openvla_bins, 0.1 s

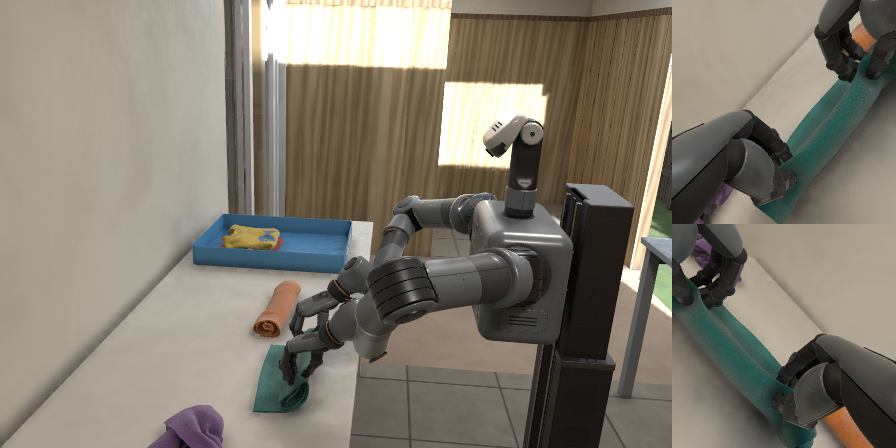R -75 298 1515, -19 93 31, -97 -12 -23, 5, tips 18 39 122, 25 61 125, 6 60 124, -13 56 121. L -83 350 1352, -18 94 30, 92 26 -28, 6, tips 19 -39 122, 25 -61 125, 6 -61 124, -13 -56 122. Base. Camera 1605, 3 -95 -30

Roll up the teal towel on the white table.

130 126 127 126 131 115 0 128 128 128 128 128 128 128 128 128 128 128 128 129 126 127 127 133 117 0 128 127 128 128 128 128 128 128 128 128 128 128 128 128 128
